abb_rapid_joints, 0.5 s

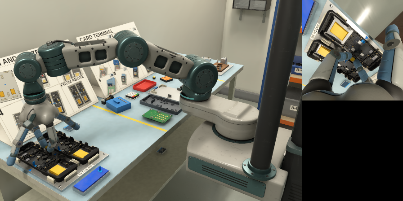R joints 5 -60 56 45 2 81 59, 527 406 56, -1 -3 -100, 99 -11 -1, 13, tips 0 -16 158, 115 0 145, 0 16 158, -115 0 145. Torso joints 511. Base. Camera -164 855 586, 50 -75 -44, -83 -55 0
MoveAbsJ [5.4,-60.3,56.4,44.8,2.0,80.6,59.0], vmax, fine, tool0;
g_MoveTo 12.7;
Set_thumb [0.0,-15.6,157.7];
Set_index [115.3,0.0,145.1];
Set_middle [0.0,16.1,157.5];
Set_ring [-115.3,0.0,145.1];
Set_torso [511.1];
Set_base [0.0,0.0,0.0];

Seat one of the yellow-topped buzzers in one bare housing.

MoveAbsJ [2.1,-56.3,57.8,42.5,3.5,81.0,55.9], vmax, fine, tool0;
g_MoveTo 0.0;
Set_thumb [0.0,-13.7,156.8];
Set_index [115.4,0.0,145.0];
Set_middle [0.0,12.3,155.4];
Set_base [0.2,0.0,0.0];
